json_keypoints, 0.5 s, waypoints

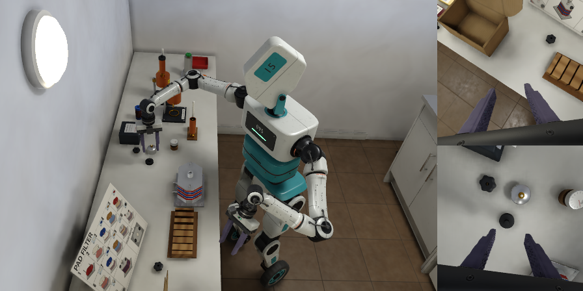R 470 -448 103, 4 12 -99, -94 34 0, 60. L 509 301 204, 41 5 -91, 13 -99 0, 60. Base. Camera 1116 945 1553, -46 -58 -68, -82 56 7
{"right": {"points": [465.5, -463.0, 222.2, 508.1, -462.1, 103.0, 432.6, -434.8, 103.4]}, "left": {"points": [460.4, 295.0, 313.9, 514.2, 261.3, 204.5, 503.9, 340.9, 204.3]}, "base": [0.0, 0.0, 0.000]}

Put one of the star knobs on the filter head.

{"right": {"points": [499.4, -551.7, 205.4, 538.8, -558.8, 85.4, 460.5, -541.0, 85.5]}, "left": {"points": [460.2, 295.0, 314.0, 514.1, 261.4, 204.6, 503.7, 340.9, 204.4]}}
